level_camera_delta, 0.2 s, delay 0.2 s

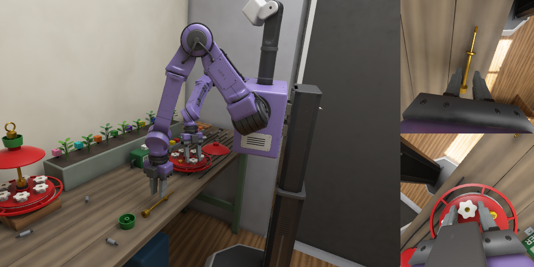R -6 515 1093, 12 96 -27, -92 0 -40, 48. L -125 521 813, 0 100 0, 88 0 -48, 28. Base. Camera 1381, 2 33 94, 100 -5 0

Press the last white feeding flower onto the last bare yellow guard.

R500480502500500500505 L500500500 B500500500
